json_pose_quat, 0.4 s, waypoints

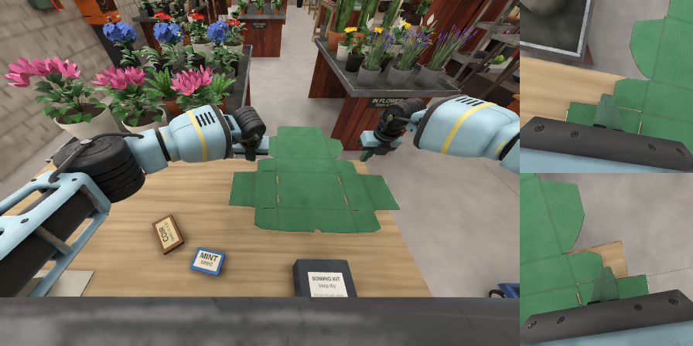R 647 -388 58, 17 0 -98, -2 -100 0, 0. L 647 28 58, 35 0 -94, -4 -100 -1, 0. Base. Head 0 50. Camera 186 0 518, 64 0 -77, 0 -100 0
{"right": {"position": [0.647, -0.388, 0.058], "rotation": [0.000, -0.996, 0.011, -0.087], "gripper": 0.000}, "left": {"position": [0.647, 0.028, 0.058], "rotation": [0.003, -0.984, 0.020, -0.178], "gripper": 0.000}, "base": [0.000, 0.000, 0.000], "head": [0.001, 0.872]}

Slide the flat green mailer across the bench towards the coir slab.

{"right": {"position": [0.640, -0.393, 0.039], "rotation": [0.000, -0.996, 0.015, -0.087]}, "left": {"position": [0.647, 0.029, 0.039], "rotation": [-0.002, -0.983, 0.016, -0.182]}}
